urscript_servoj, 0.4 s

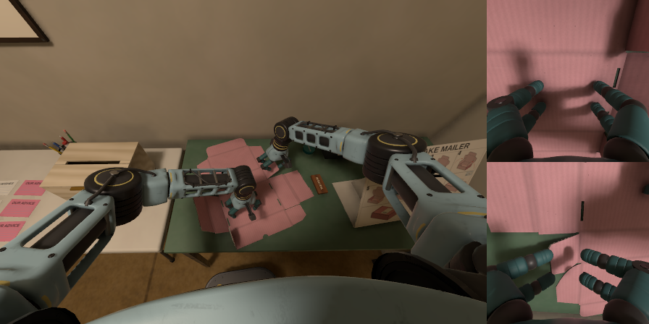R joints 66 29 -96 60 88 -62 -73, 536 -192 45, -3 13 -99, -23 96 13, 32, tips 19 -25 109, 19 23 109, -19 23 109, -19 -25 109. L joints 62 3 -107 74 66 -67 4, 381 -46 15, 0 0 -100, -23 97 0, 70, tips 19 44 130, 19 -42 129, -19 -42 129, -19 44 130. Torso joints 794. Base. Head -8 55. Camera 122 -13 703, 57 -8 -82, -14 -99 0
servoj([1.1569, 0.5098, -1.6732, 1.0398, 1.5317, -1.0899, -1.2784]) # right
rq_move(182) # right
set_thumb([0.019, -0.025, 0.109]) # right
set_index([0.019, 0.023, 0.109]) # right
set_middle([-0.019, 0.023, 0.109]) # right
set_ring([-0.019, -0.025, 0.109]) # right
servoj([1.0816, 0.0473, -1.8596, 1.2883, 1.1499, -1.1669, 0.0675]) # left
rq_move(96) # left
set_thumb([0.019, 0.044, 0.130]) # left
set_index([0.019, -0.042, 0.129]) # left
set_middle([-0.019, -0.042, 0.129]) # left
set_ring([-0.019, 0.044, 0.130]) # left
set_torso([0.794])
set_base([0.000, 0.000, 0.0000])
set_head([-0.1370, 0.9605])

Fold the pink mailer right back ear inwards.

servoj([1.1773, 0.4475, -1.6730, 1.1362, 1.4860, -1.1216, -1.1135]) # right
rq_move(195) # right
set_thumb([0.019, -0.019, 0.107]) # right
set_ring([-0.019, -0.019, 0.107]) # right
servoj([1.0639, 0.0333, -1.8666, 1.2485, 1.1471, -1.1477, 0.0482]) # left
rq_move(95) # left
set_thumb([0.019, 0.043, 0.130]) # left
set_index([0.019, -0.045, 0.130]) # left
set_middle([-0.019, -0.044, 0.130]) # left
set_ring([-0.019, 0.041, 0.129]) # left
set_torso([0.792])
set_base([0.000, 0.000, 0.0009])
set_head([-0.1359, 0.9604])
